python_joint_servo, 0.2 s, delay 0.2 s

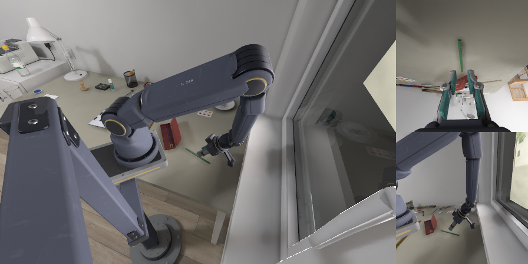R joints 36 59 23 121 9 31 -145, 363 36 64, -28 53 -80, -89 -46 0, 24. Camera 144 -386 659, 30 64 -71, 91 -42 0
arm.servo_j([0.631, 1.030, 0.408, 2.112, 0.164, 0.536, -2.539])
arm.gripper.move(0.024)

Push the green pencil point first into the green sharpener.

arm.servo_j([0.585, 1.163, 0.406, 2.104, 0.157, 0.404, -2.532])
